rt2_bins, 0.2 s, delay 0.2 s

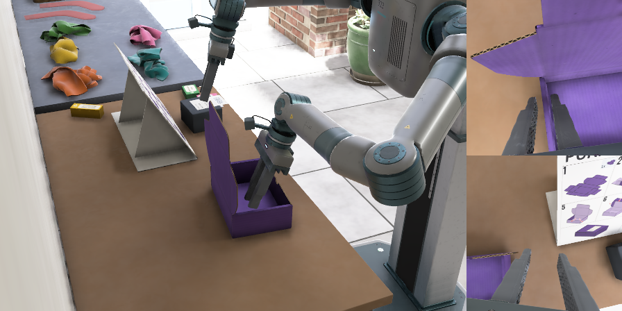R 589 -188 252, 29 -6 -96, -27 -96 -2, 42. L 562 160 112, 37 -1 -93, -4 -100 0, 22. Base. Camera 937 1271 959, -24 -82 -52, -96 29 -1

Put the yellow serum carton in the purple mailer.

0 153 109 144 129 131 118 163 128 128 128 128 128 128 211 128 128 128
